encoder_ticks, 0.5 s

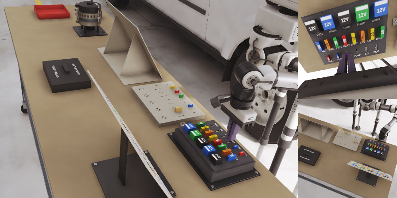R joints -98 98 81 115 78 95 -18, 576 277 61, -1 -1 -100, 0 -100 1, 4. Torso joints 588. Base. Camera 1222 896 687, -40 -75 -52, -90 42 9
935,3165,2965,3355,2937,3132,1841,4,588,0,0,2048

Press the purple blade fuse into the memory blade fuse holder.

934,3160,2972,3359,2946,3127,1839,0,588,0,0,2048
